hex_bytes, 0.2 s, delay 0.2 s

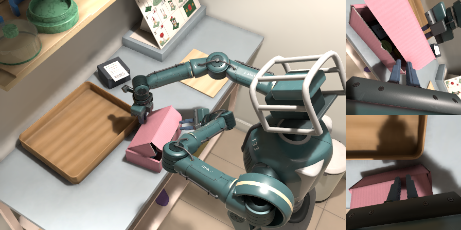R -107 1343 1074, -1 100 1, 40 0 91, 14. L 60 1309 1016, -76 57 32, -8 -57 82, 14. Base. Camera 2290, 1 77 63, 100 -1 0

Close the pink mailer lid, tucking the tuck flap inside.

800800800800800800DE88138138509366CA7F9DF5800800800
